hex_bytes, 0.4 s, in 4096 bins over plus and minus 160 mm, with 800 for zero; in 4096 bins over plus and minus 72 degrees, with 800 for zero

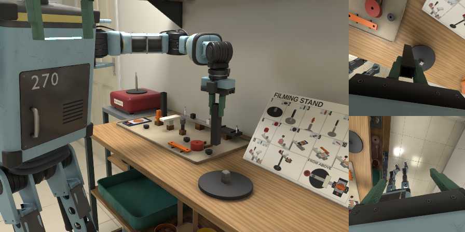R -207 4 592, 0 100 0, -48 0 -88, 110. L 149 276 1018, 0 100 1, 74 0 -67, 26. Base. Camera 498, 0 27 96, 100 0 0

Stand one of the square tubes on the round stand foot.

800800800800800800000632BAC8D38017FF974FF8800800800
